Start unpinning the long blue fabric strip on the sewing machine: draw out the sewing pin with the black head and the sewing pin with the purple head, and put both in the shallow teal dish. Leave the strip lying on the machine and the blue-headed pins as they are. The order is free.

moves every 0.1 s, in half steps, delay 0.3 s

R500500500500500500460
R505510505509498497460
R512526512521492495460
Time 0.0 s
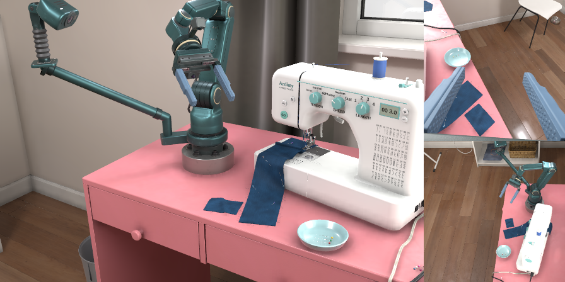C522 R499580513533553422409496458080

R525548522540486492464
R534564529554480488500
R543576537569478486500
R546582543577478485500
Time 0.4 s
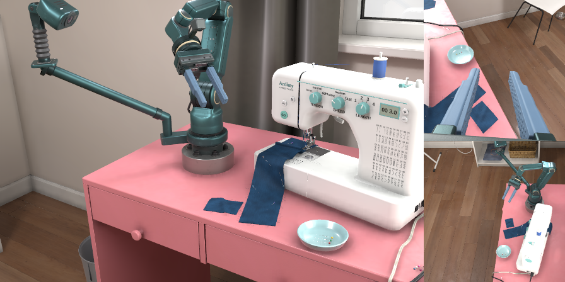C522 R501583514537559428410502455019

R549586550583478488500
R551588554586478493500
R552586556588480495500
R552582556587480497500
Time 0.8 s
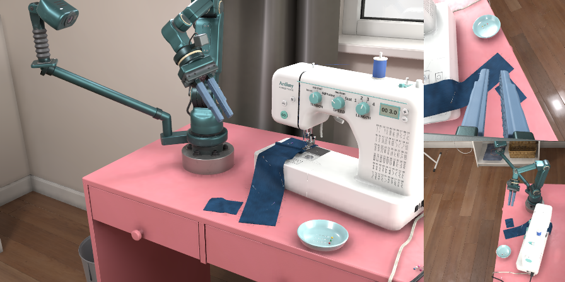C522 R508595520549577460417527451014

R550576556587482499500
R549570554587482501500
R545564551582484504500
R544560547576486505500
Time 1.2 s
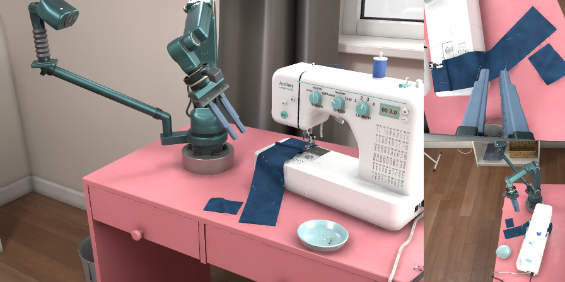C522 R516608529554584505424551461014

R538554544564488506500
R533548539548492503500
R524534530532494503500
R513520518
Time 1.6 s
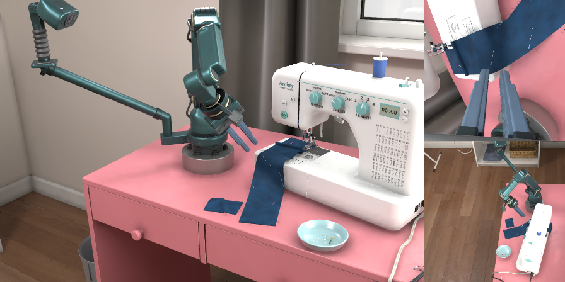C522 R523618536550574545425563479014

hold
hold
hold
R502502500500502500497
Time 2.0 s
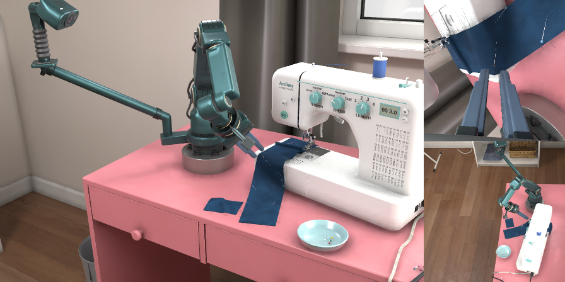C522 R526623540547568556425564486014

R506508503
R511514506
R515518510
R516520513
R514518512
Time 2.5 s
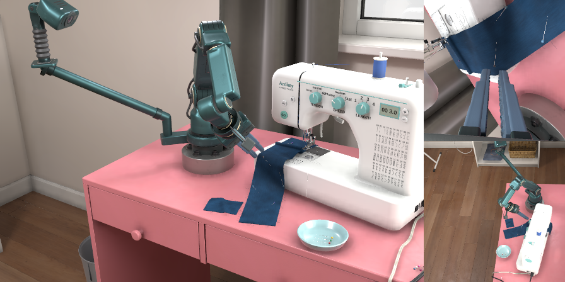C522 R526623541548568556424564487011

R513516510
R507510507
hold
hold
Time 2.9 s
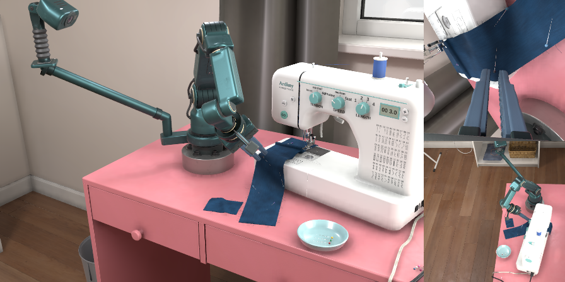C522 R529626542548568556424564487011

hold
R500500500500500500489
hold
hold
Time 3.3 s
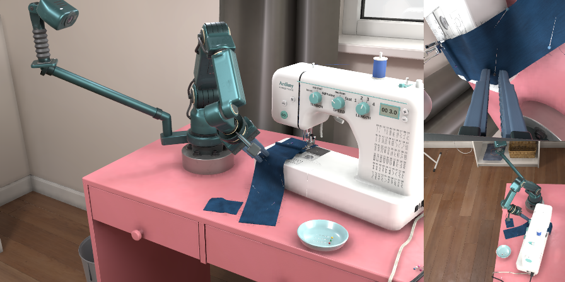C522 R529627543548568556424564487011

hold
R496498497498486498500
R493496493497472493500
R489494490496456487500
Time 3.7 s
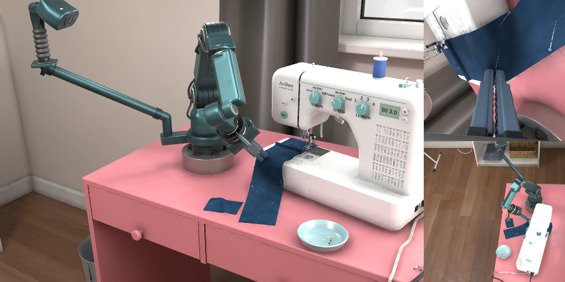C522 R529627543548568556424564487002

R488494488496444485500
R490496488494438483500
R490496486494434483500
R492498487495434481500
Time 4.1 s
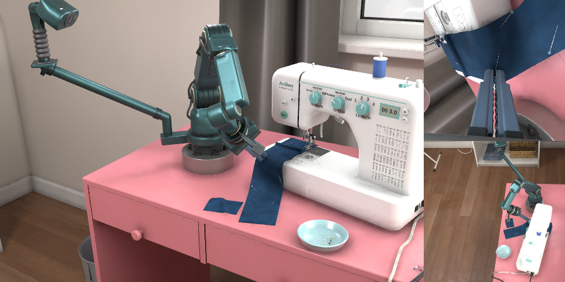C522 R528626542542567561430567475002

R492498487495434481500
R494498487495434481500
R494498485495434481500
R496498485494434483500
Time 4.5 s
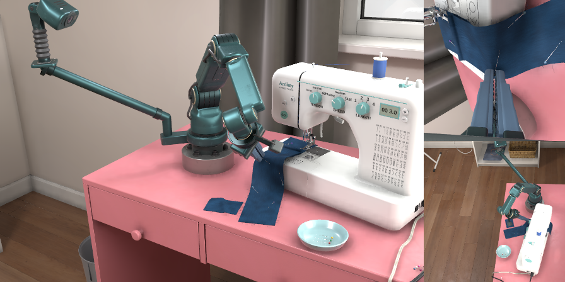C522 R527626540524566571450571451002

R496498483494434483500
R498496484494434483500
R498496484495434481500
R497496481493434481500
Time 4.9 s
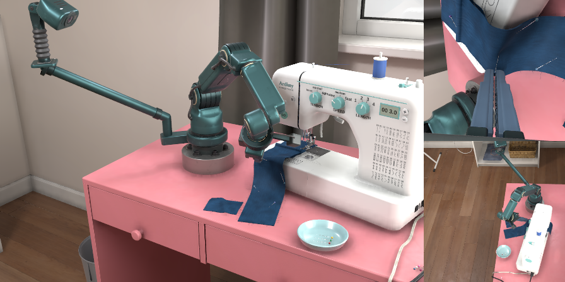C522 R526625538504567574478573436002

R493496477493434481500
R488496470492438485500
R481496465492446487500
R475496462492458489500
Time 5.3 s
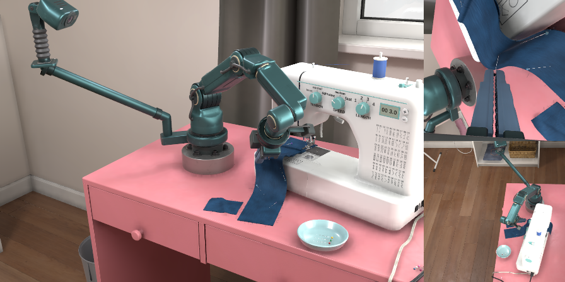C522 R526625535485570570510571431002

R471496461491468493500
R473494466493478495500
R474494470492486497500
R481496481
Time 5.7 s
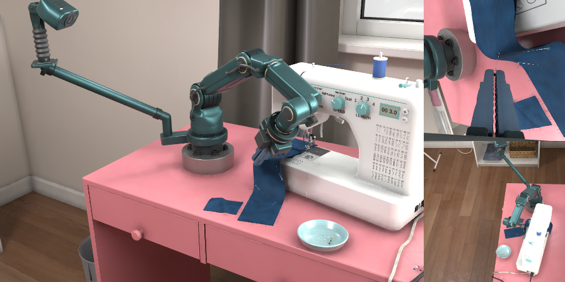C522 R522624529470575559536566434002

hold
hold
hold
hold
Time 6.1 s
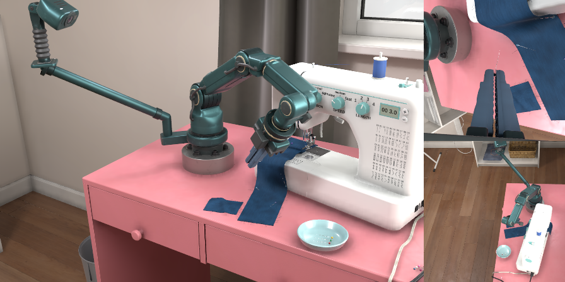C522 R519623525468577555541564435002

hold
hold
hold
hold
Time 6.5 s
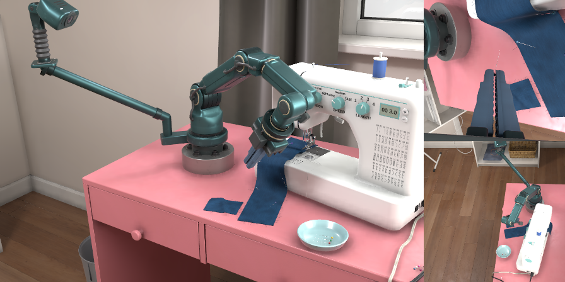C522 R519623525468577555541564435002

R509502483495496493500
R519504464490490486500
R531512444479482477500
R542520434471474467500
R550526421460466460500
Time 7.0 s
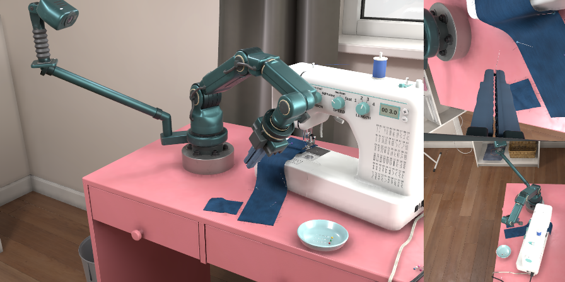C522 R519624524469578554542562434002

R558528412454462455500
R561526402449460452500
R564524398447458450500
R566522397445458449500
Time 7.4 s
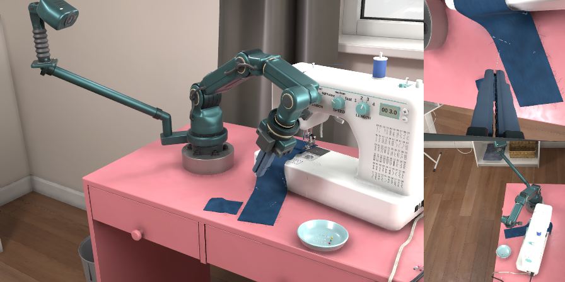C522 R526627514477590537561543433002

R568522397445458449500
R572520398445460451500
R574518398444460453500
R571514401443462459500
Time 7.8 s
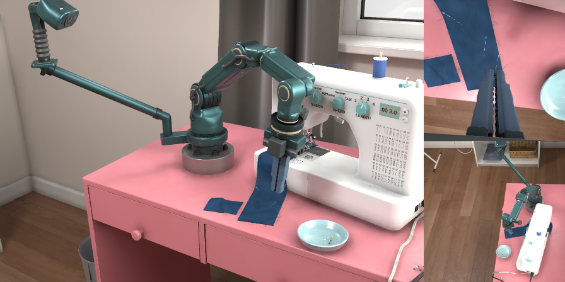C522 R535631498498600507582506443002

R564510408446466466500
R554510421453474475500
R542512434462482484500
R527510455
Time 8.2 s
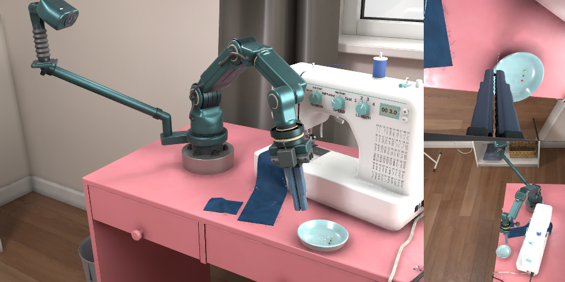C522 R547634483523595480589471465002

hold
R507502491494498497500
hold
hold
